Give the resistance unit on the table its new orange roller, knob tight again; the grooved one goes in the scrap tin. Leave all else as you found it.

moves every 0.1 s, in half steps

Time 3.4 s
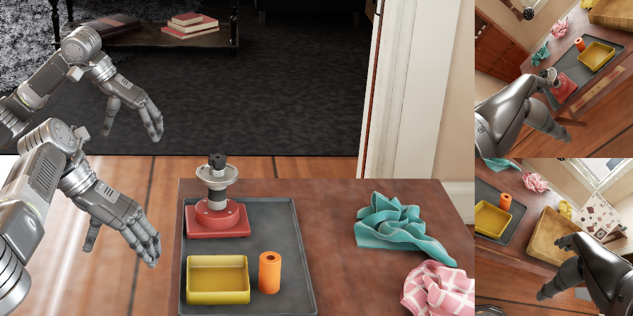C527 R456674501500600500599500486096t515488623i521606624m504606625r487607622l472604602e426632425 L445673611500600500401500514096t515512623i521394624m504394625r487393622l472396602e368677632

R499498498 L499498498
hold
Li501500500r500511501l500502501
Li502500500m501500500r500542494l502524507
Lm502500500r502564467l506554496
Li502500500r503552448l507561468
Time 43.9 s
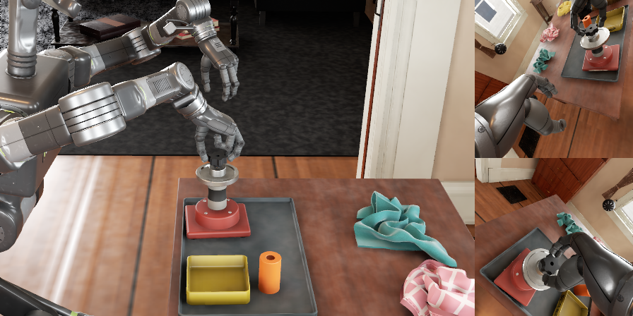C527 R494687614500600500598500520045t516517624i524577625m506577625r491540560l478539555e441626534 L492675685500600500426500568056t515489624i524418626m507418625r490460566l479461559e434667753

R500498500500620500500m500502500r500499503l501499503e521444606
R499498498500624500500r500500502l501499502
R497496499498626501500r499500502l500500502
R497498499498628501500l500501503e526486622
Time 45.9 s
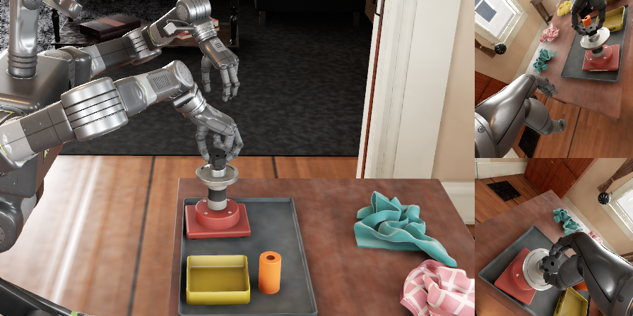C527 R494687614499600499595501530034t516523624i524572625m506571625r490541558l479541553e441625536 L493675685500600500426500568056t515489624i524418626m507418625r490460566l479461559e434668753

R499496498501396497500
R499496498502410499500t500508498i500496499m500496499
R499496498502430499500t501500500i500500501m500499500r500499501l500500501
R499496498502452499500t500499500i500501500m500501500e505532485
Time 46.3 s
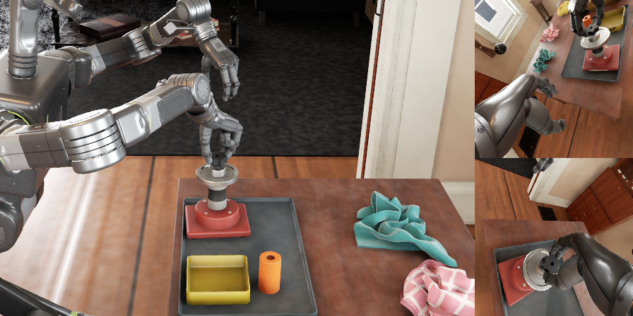C527 R494687614500600499566500576036t517521624i524573625m506571625r490540558l478541553e441636527 L493675685500600500426500568056t515489624i524418626m507418625r490460566l479461559e434668753

Rt500499500i500502500m500502500r500500501
Rt499498500i500502500m500503500
Rt499498500i500503500m500503500
Rt499495500i500504500m500505500r500500502l501499502
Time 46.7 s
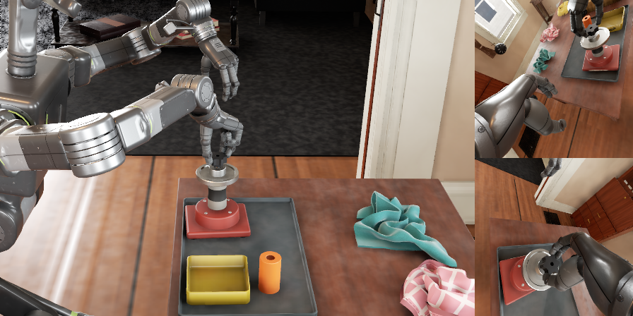C527 R494687614500600500561500579041t516519624i524575625m506575625r490541558l478541553e441637526 L492675685500600500426500568056t515489624i524418626m507418625r490460566l479461559e434667753

Rr500500504l501498503
hold
R497498499500504500500r500500502l500499503
R497498499500532500500r500500502
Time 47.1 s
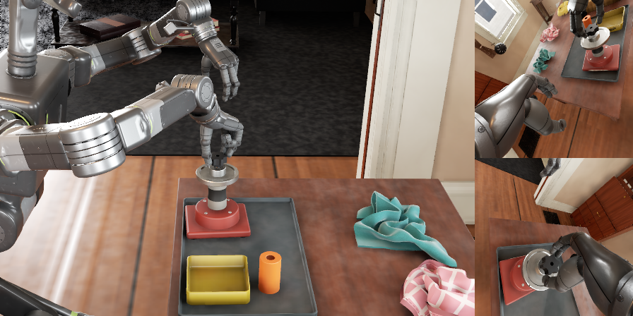C527 R494687614500600500563500578048t515515624i524578625m506578625r491540562l479539557e441637526 L493675685500600500426500568056t515489624i524418626m507418625r490460566l479461559e434667753

R497498499500562500500l500500502
R497496499500586500500r500500502l500500502e491434536
R497496499500596500500r499500502
R498498501500606500500
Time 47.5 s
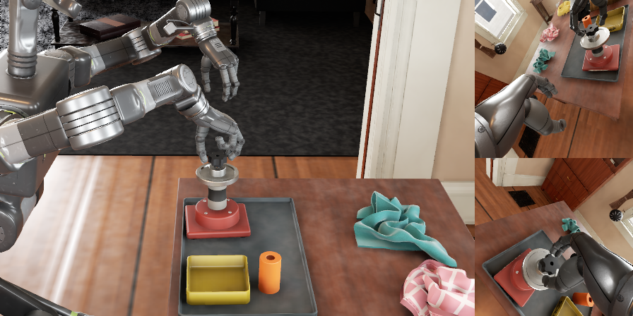C527 R494687614500600500595500532048t515515624i524578625m506578625r490540565l479539559e440627532 L492675685500600500426500568056t515489624i524418626m507418625r490460566l479461559e434668753

R498498501500614500500r500500502
R498498501500622500500r500500501e522446612
R499498498500626500500
R499498498500628500500
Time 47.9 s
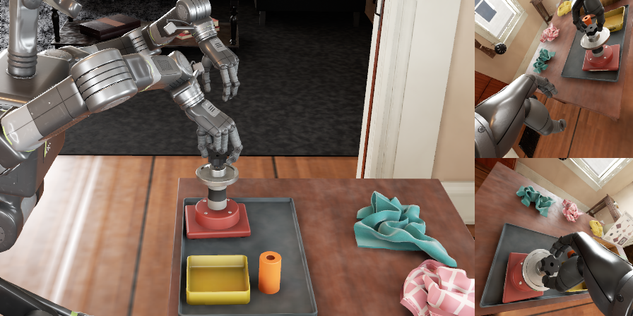C527 R494687614500600501589500454048t515515624i524578625m506578625r490540566l479539559e444617551 L492675685500600500426500568056t515489624i524418626m507418625r490460566l479461559e434667753

R497500499498628501500
R497500499499626503500e524506612
R496500500499626503500
R496498500500610500500t500506500i500495500m500494500
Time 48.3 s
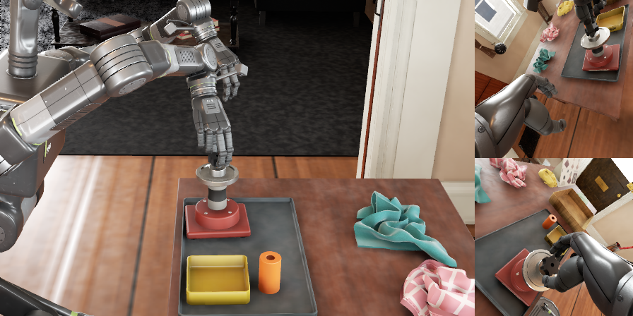C527 R495687614500600500525500403048t515515624i524578625m506578625r490540566l479539559e448618572 L493675685500600500426500568056t515489624i524418626m507418625r490460566l479461559e434668753

R496498500500584500500t500511500i500489500m500489500
R497498497501534502500t500509500i500492500m500492500
R497498497501474502500t500505499i499499500m500499499r500500499
R497498497500424500500t501510498i499499499m499496498r500500497l501501498
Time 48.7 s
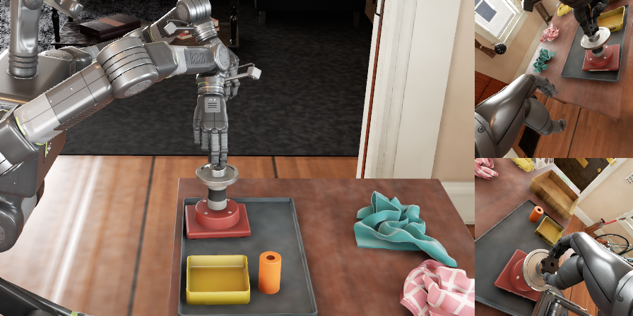C527 R494687614500600500514500401036t516521625i524572625m506572625r490540566l479539559e450620576 L493675685500600500426500568056t515489624i524418626m507418625r490460566l479461559e434668753

R497498497500394500500t501517495i499495498m499494497e481474439
R497498497500380500500t500516496i500494499m500493498r500500497l501500497
R498498496500374500500t499517496i500492499m500492498r500500497l501500498
R498496496499374498500l500500498e476504388
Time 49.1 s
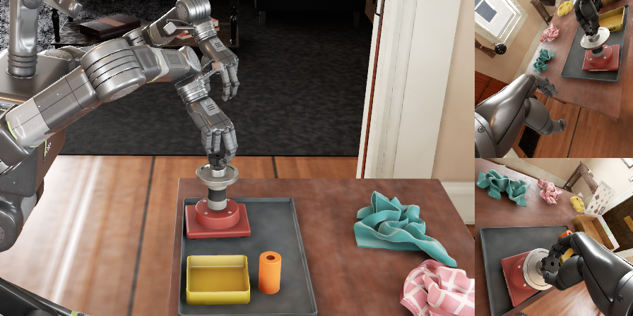C527 R494687615499600500580500440033t517523624i524571625m506571625r490540562l479539556e446616561 L492675685500600500426500568056t515489624i524418626m507418625r490460566l479461559e434667753

R498496496501374497500r500500497l500500498
R498496496502374499500t498517496l500500498
R498498496500376500500r500501497l500501498e478552388
R498496496500382500500
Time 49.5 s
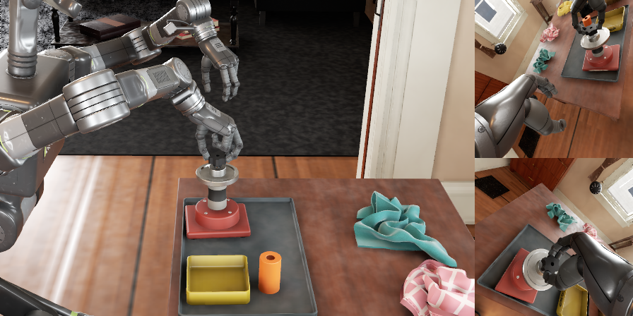C527 R494687615499600499599501517033t517523624i524571625m506571625r490541559l479540553e442622539 L493675685500600500426500568056t515489624i524418626m507418625r490460566l479461559e434667753

R498496496501392497500t498516496r500501498l500501498
R498496496502400499500t498514497i499494499m500493498
R500496496502414499500t499506499i500497499m500497499l500500499e501554461
R501496497502436499500t500499500i500501500m500500499r500500501l500500501
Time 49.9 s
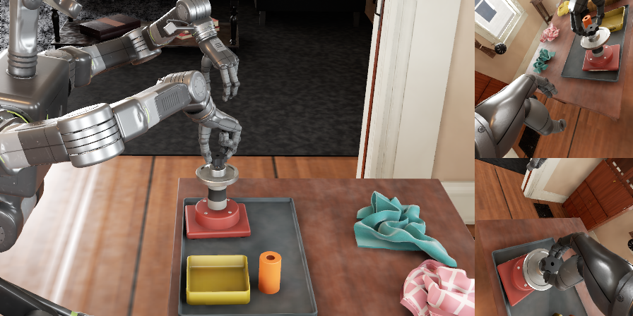C527 R494687614500600499570501571034t516522624i524571625m506572625r490541557l478541552e441633528 L493675685500600500426500568056t515489624i524418626m507418625r490460566l479461559e434668753

R499496498502486499500m500501500
R499498498502540499500t500498500i500502500m500502500
R497498499500578500500t500498500i500502500m500502500
R497498499500594500500t500496500i500505500m500504500e497434549
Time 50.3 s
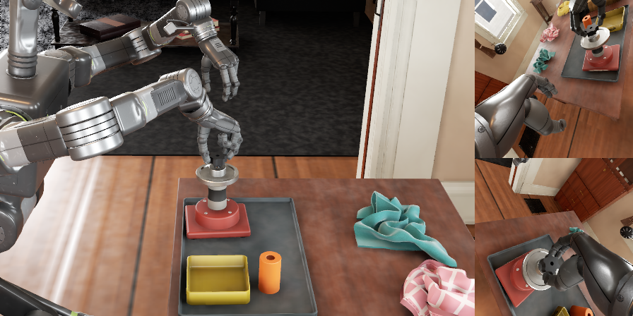C527 R494687614500600500586501550039t517520624i524574625m506574625r490541559l478541553e440631529 L492675685500600500426500568056t515489624i524418626m507418625r490460566l479461559e434668753

R498498501500602500500t499495500i499506500m500504500r500499503l501498503
R500498500500612500500i499504500r500498503
R500498500500622500500m500502500r500498503l500499502e520444609
R499498498500626500500t499499500r500500502l500500502
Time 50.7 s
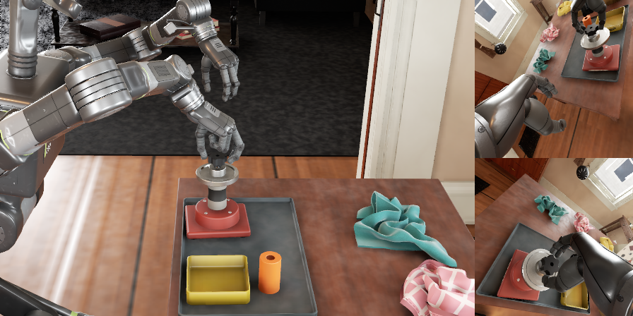C527 R494686614500600500598500478048t516515624i523579625m506578625r490539562l478539556e442619544 L493675685500600500426500568056t515489624i524418626m507418625r490460566l479461559e434668753

R497498499500626500500r500500502
R496500500500628500500r500500502e525488620
R497498499498626501500r500500502l500500502
R497498499499626503500
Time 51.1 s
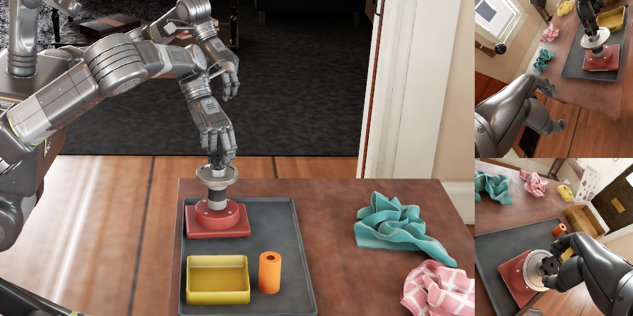C527 R495686614501600500548500413048t515515624i523579625m506578625r490539564l478539558e446615566 L493675685500600500426500568056t515489624i524418626m507418625r490460566l479461559e434667753

R496500500501616502500t500505500i500496500m500496500r500501502l500500502
R496500500501590502500t500510500i500490500m500490500
Rt500512500i500488500m500488500
R497498497500486500500t500504500i500498500m500499500
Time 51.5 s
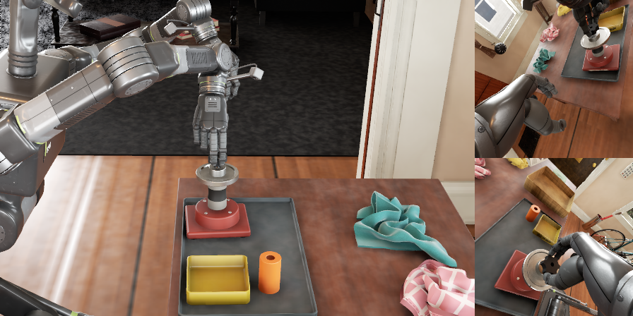C527 R494686614500600500501500400035t515521625i524571626m506571626r490540566l478539560e450620577 L493675685500600500426500568056t515489624i524418626m507418625r490460566l479461559e434667753

R497498497500434500500t501509498i500499499m500499498r500500498l501501498
R497500499500400500500t501516496i499496498m500496497r500500497
R497498497500382500500i499494498l501500497e486492410
R498498496500374500500t499517496i499491498m500492498r500500497l500500498
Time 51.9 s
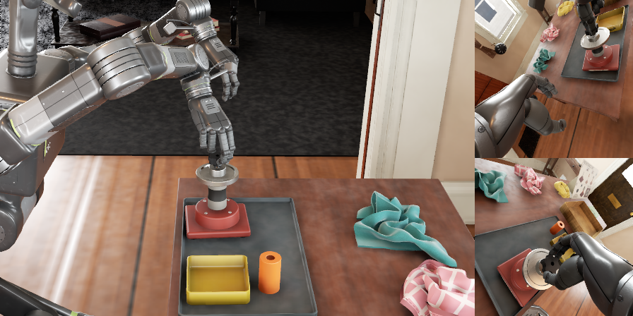C527 R494687615500600500562500421034t517523624i524572625m506572624r490540563l479539557e448617567 L492675685500600500426500568056t515489624i524418626m507418625r490460566l479461559e434667753

R498496496500372500500t499516496r500500497l500500498
R498496496500372500500l500500498
R498496496501374497500i499492499r500500497l501501498
R498496496501376497500l501501498e475546389
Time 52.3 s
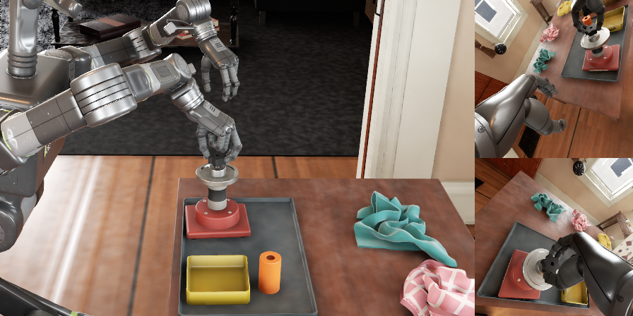C527 R494687614500600500600500493033t517523624i524571625m506571624r491540560l479540554e444622545 L492675685500600500426500568056t515489624i524418626m507418625r490460566l479461559e434667753

R498496496501382497500
R499496498502388499500t498516496r499501498l500500498
R499496498502398499500t498515496m500493498
R501496497502412499500t499507498i500496499m500497499r500500499l500500499
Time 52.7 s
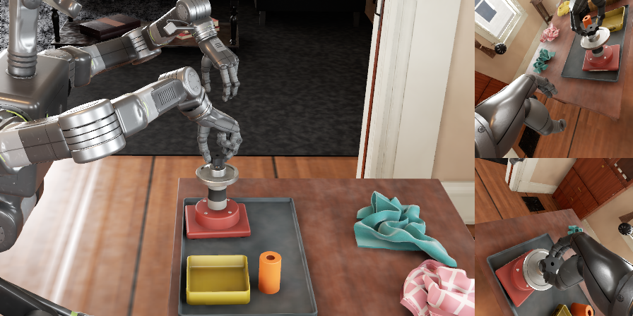C527 R494686614500600499580501561033t516523624i524571625m506571625r490541558l479541552e441632529 L493675685500600500426500568056t515489624i524418626m507418625r490460566l479461559e434667753

R501496497502430499500t501500500i500501500m500499500r501499501l500500501
R499496498502456499500t501499500m500501500
R499496498502478499500t500499500i500502500m500502500r500500501
Rt499499500i500502500m500503500
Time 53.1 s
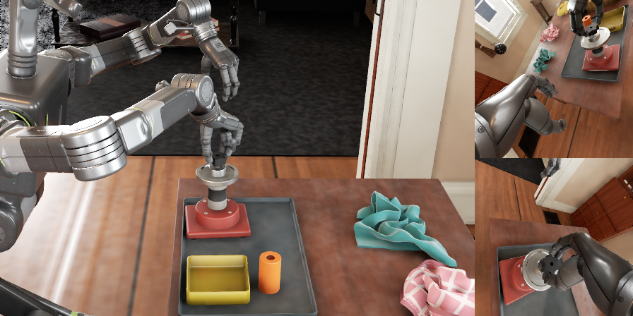C527 R494686614500600500561500579038t517521624i524573625m506573625r491540559l479541553e442639526 L493675685500600500426500568056t515489624i524418626m507418625r490460566l479461559e434667753

Rt499497500i500503500m500504500
Rt498494500i500504500m500504500r500500502l501499502
Rt499495500m500503500l501498503
Rt499497500r499501504
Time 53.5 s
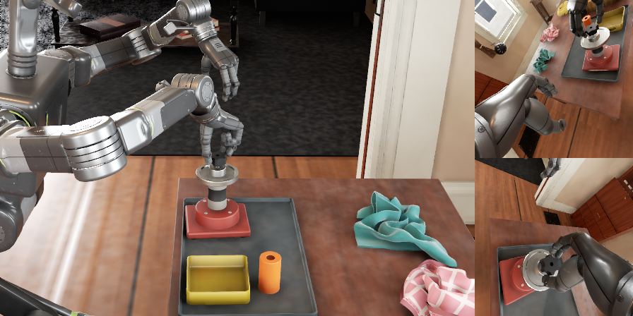C527 R494686614500600500561500579047t516515624i524577625m506577625r491540561l479539556e442639526 L493675685500600500426500568056t515489624i524418626m507418625r490460566l479461559e434667753

R497500499500504500500i500501500r499501504l500499502
R497498499500522500500t499500500m501501500l500500502e494476507
R497498499500544500500r500500502l500500502
R497496499500562500500r500500502
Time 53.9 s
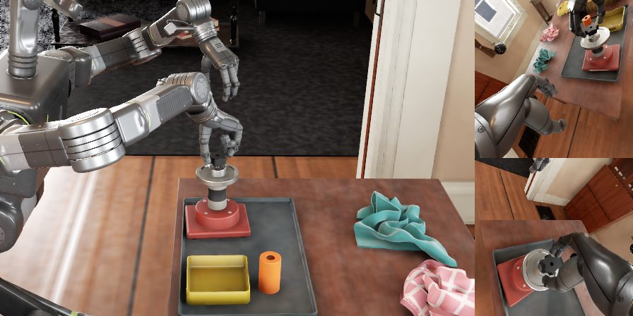C527 R494686614500600500574500567048t515515624i524578625m507578625r490541564l479539558e441635527 L493675685500600500426500568056t515489624i524418626m507418625r490460566l479461559e434668753

R497498499500570500500t500504500i500497500m500497500l500500502
R497498499500560500500t500509500i500491500m500491500
R497498499500542500500t500512500i500488500m500489500
Rt500502500i500499500m499500500
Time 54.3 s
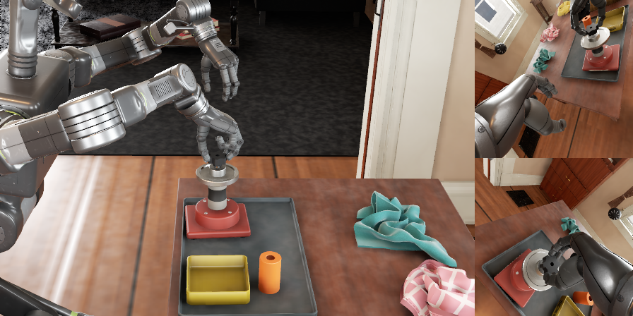C527 R494686615500600500593500537035t514521625i524571626m507572626r490541566l479539560e441629532 L493675685500600500426500568056t515489624i524418626m507418625r490460566l479461559e434668753

R499498498500500500500t501507499i499499499m499498499r500500499l500501499
R498498496499476498500t502514497i499496499m499495498r500500497l501500497
R498498496499456498500t502517496i499493498m500493498
R499496498502438499500t501517496i499491498m500492498r500500497l501501497
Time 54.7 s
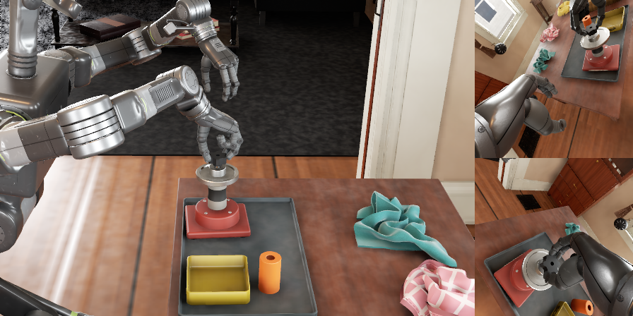C527 R494686614500600499585500553034t516523624i524572625m506572625r490541563l479539557e441631530 L492675685500600500426500568056t515489624i524418626m507418625r490460566l479461559e434668753

R499498498502434499500i499490498r500500497l501500497
R499498498502444499500m500491498e505532485
R497496499500460500500m500492498r500500497l500500498
R497492499500478500500l500500498
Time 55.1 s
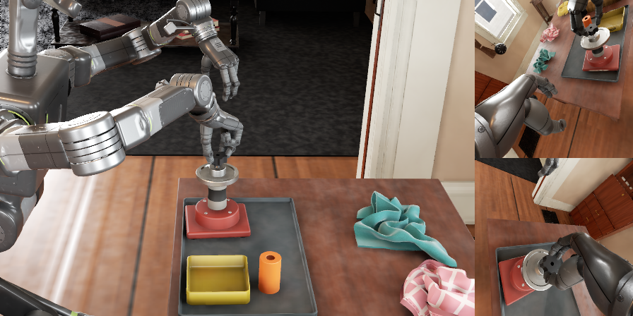C527 R494686614500600500562500579033t515523624i524571625m506571625r490541560l479539554e441637526 L493675685500600500426500568056t515489624i524418626m507418625r490460566l479461559e434667753

R497492499
Rt501517496r500501497l500501498
hold
hold
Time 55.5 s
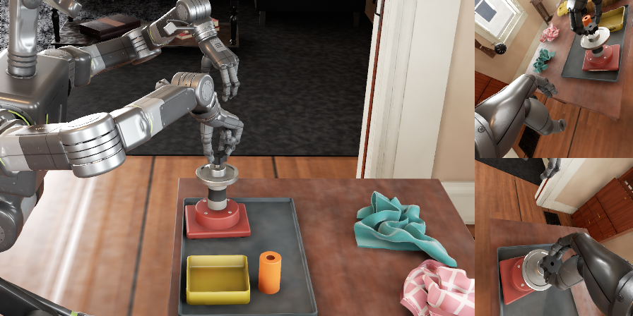C527 R494685614500600500561500580033t515523624i524571625m506571625r490541557l479540552e441637526 L493675685500600500426500568056t515489624i524418626m507418625r490460566l479461559e434667753

R497496499
R499492498r499501499l500501499 L497498493
R499482498 L499498466
R498474496 L500500433
R497466484500506500500 L502500402
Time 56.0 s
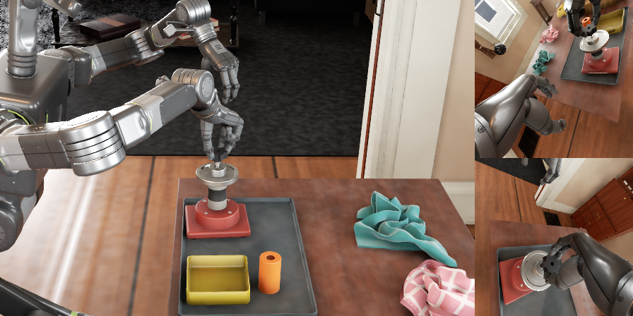C527 R494683614500600500561500580033t515523624i524571625m506571625r490542556l478541551e441637526 L493675679500600500426500568056t515489624i524418626m507418625r490460566l479461559e438667750

R499468466500512500500 L500502383
R499482437500522500500 L500502372
R499502411500530500500 L499502370
R500520392500538500500e441512438 L501502369
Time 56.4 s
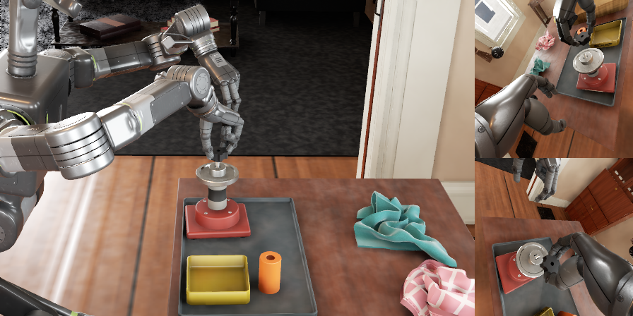C527 R495680604500600500570500571033t515523624i524571625m506571625r490542556l478541551e435636520 L493676656499600500426499568056t515489624i524418626m507418625r490460566l479461559e452666736

R500536387500540500500e439520439 L501500369e560482405
R501562400500534500500e450530448 L500502372499500498500
R501586421500528500500 L501500376
R499608452498518501500 L501506384
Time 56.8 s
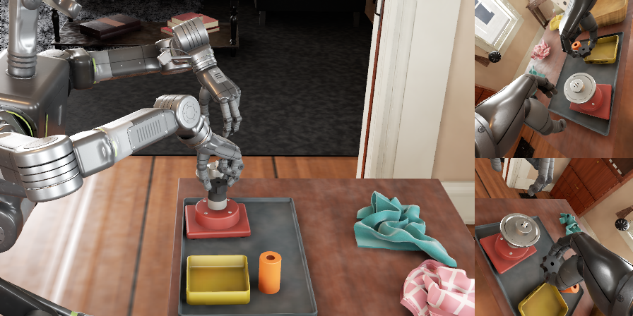C527 R495691584500600501585500553033t515523624i524571625m506571625r490542556l478541551e425642510 L494677631500600501426499568056t515489624i524418626m507418625r490460566l479461559e462663717

R500618478 L503506399
R498624496 L500522428
R496622502e519542503 L497534458499500498500
R497602503 L497528484
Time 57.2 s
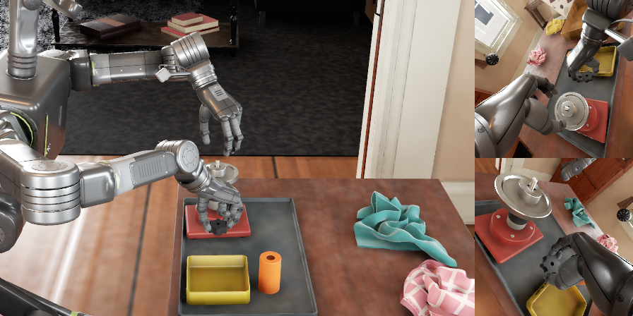C527 R495715581499600500587501549033t515523624i524571625m506571625r490542556l478541551e427651508 L494681615500600501426499568056t515489624i524418626m507418625r490460566l479461559e466663704

R497578503
R498548501
R498524501 L497498503
R498510501
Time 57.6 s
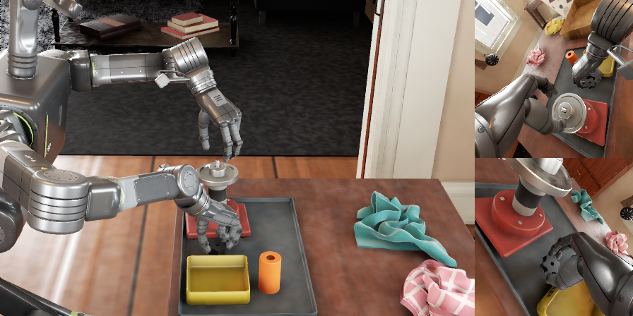C527 R495726581500600500587500550033t515523624i524571625m506571625r490542556l478541551e429655509 L494683614500600501426500568056t515489624i524418626m507418625r490460566l479461559e467664703

R499508503
hold
hold
hold
hold
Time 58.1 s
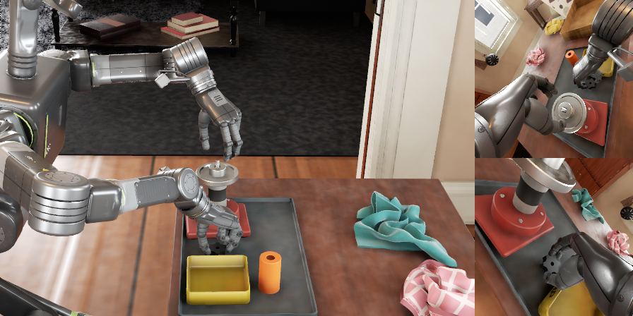C527 R495728581500600500587500550033t515523624i524571625m506571625r490542556l478541551e429656509 L494683614500600501426500568056t515489624i524418626m507418625r490460566l479461559e467664703

hold
L497498503
R498496505 L498498505
hold
hold
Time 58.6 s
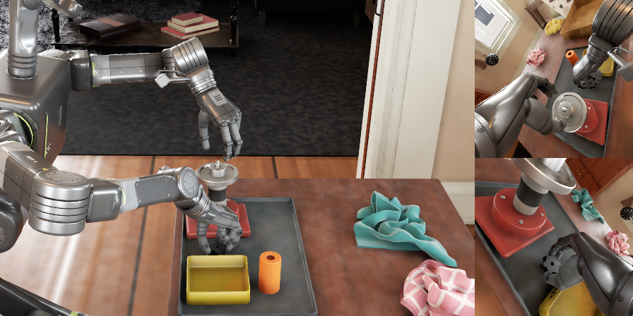C527 R495728582500600500587500550033t515523624i524571625m506571625r490542556l478541551e429656509 L494683615500600500426500568056t515489624i524418626m507418625r490460566l479461559e466664704

hold
R498500501 L499520503t500498500i500502500m500502500
R498502501t501515497i498492499r500501500 L499540503t500495500
Rt500505499i499497499m500497499r500501500 L497554503t501485499i499507500m500507499r500500498l500499498
R499500503500502500500t500499500i500501500m500501500r500499500 L498548501t500496500i500504500m500504500r500500501l500499500
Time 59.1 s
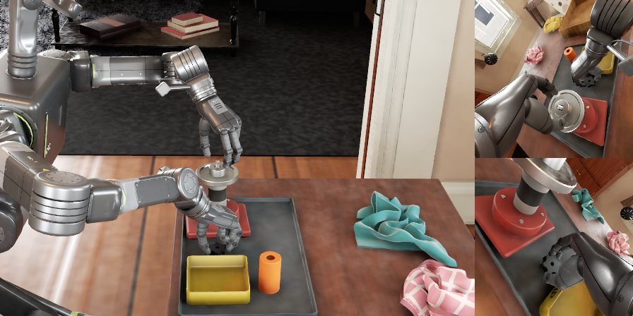C527 R495728582500600500587500550034t515522624i524571625m506571625r490543556l478541551e429656509 L494689615500600501426500568048t515483624i524420626m507421625r490460566l479461559e466668705

Rt500499500m500502500r500499500 L498530501t500494500i500508500m500508500r500500501l500500501
R498498501500500500500t500499500i500502500m500502500 L499512503t499493501i500511500m500511501r500500501
R498496501t500498500i500503500m500503500 Lt500490500i500513500m500512500
R498488501t500494500i500506500m500505500r500500501l500499501 Lt500495499i500503499m500501499r500500499
